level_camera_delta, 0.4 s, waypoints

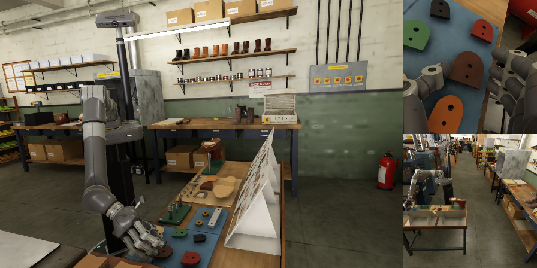R -186 525 678, 77 59 -24, -5 -32 -95, 61, tips 0 -43 176, 30 41 178, 0 41 178, -30 41 178. Base. Camera 1367, -1 21 98, 100 7 0

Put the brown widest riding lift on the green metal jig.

R500501500500500500514t500496501i500512501m500512501r500492500 B500500500
